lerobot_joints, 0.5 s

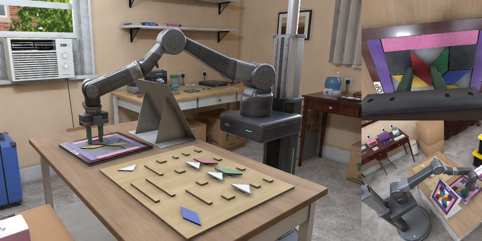R joints 19 76 35 0 68 66, 720 -302 27, 0 0 -100, -100 -8 0, 37. Torso joints 534. Base. Camera 1174 888 428, -59 -77 -25, -80 60 0
{"j1.pos": 19.5, "j2.pos": 76.5, "j3.pos": 35.5, "j4.pos": 0.1, "j5.pos": 68.2, "j6.pos": 65.8, "grip.pos": 34, "t1.pos": 533.7, "forward.pos": 0.0, "left.pos": 0.0, "turn_left.pos": 0.0}

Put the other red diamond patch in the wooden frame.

{"j1.pos": 19.5, "j2.pos": 76.5, "j3.pos": 35.4, "j4.pos": 0.2, "j5.pos": 68.3, "j6.pos": 65.8, "grip.pos": 48, "t1.pos": 533.7, "forward.pos": 0.0, "left.pos": 0.1, "turn_left.pos": 0.0}
